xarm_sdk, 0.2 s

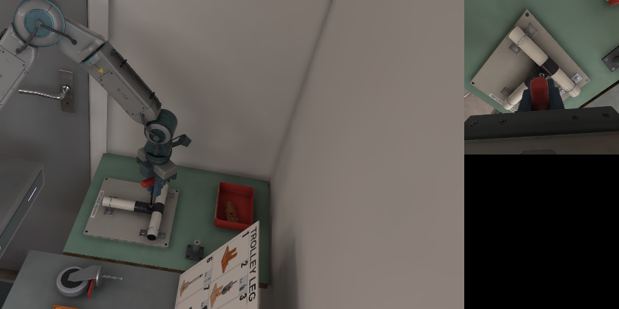R 493 181 105, 0 0 -100, 79 -61 0, 17. Base. Camera 622 -705 1041, 5 76 -65, 98 10 19
arm.set_servo_cartesian([493.0, 181.4, 105.2, -179.9, 0.1, 52.1])
arm.set_gripper_position(133)
base.move(0.0, 0.0, 0.0)

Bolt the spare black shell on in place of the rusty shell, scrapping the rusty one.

arm.set_servo_cartesian([494.6, 180.0, 104.0, -180.3, 0.4, 37.6])
arm.set_gripper_position(3)
base.move(0.0, 0.1, 0.0)
